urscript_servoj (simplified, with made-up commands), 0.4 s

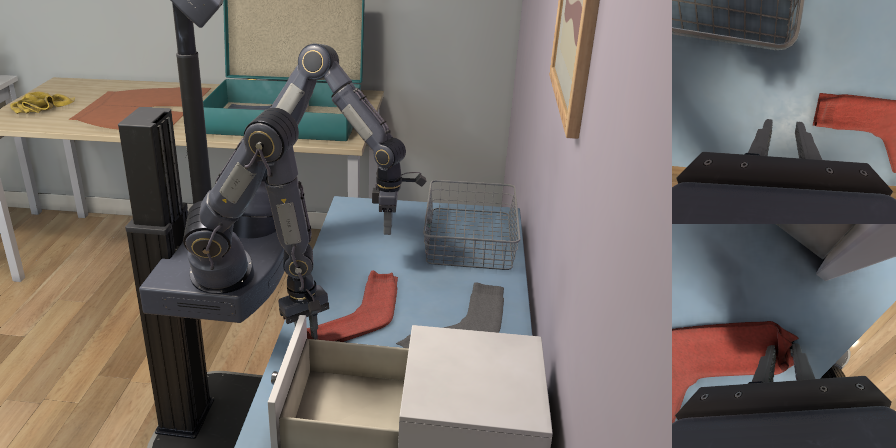R joints -10 34 -27 138 -25 5 66, 300 -235 796, 6 4 -100, -79 -61 -7, 24. L joints -14 33 -6 106 -22 47 28, 446 164 898, 0 -1 -100, 6 -100 1, 33. Torso joints 500. Base. Camera 651 -1665 1892, -17 87 -47, 98 18 -1
right: servoj([-0.1740, 0.5894, -0.4632, 2.4097, -0.4448, 0.0793, 1.1436])
right: rq_move(200)
left: servoj([-0.2382, 0.5686, -0.1086, 1.8415, -0.3859, 0.8231, 0.4809])
left: rq_move(180)
set_torso([0.500])
set_base([0.000, 0.000, 0.0000])

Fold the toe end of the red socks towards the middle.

right: servoj([-0.1741, 0.5912, -0.4638, 2.4079, -0.4443, 0.0799, 1.1440])
right: rq_move(143)
left: servoj([-0.2550, 0.5793, -0.1123, 1.8389, -0.3923, 0.8206, 0.5048])
set_base([0.000, 0.000, 0.0007])
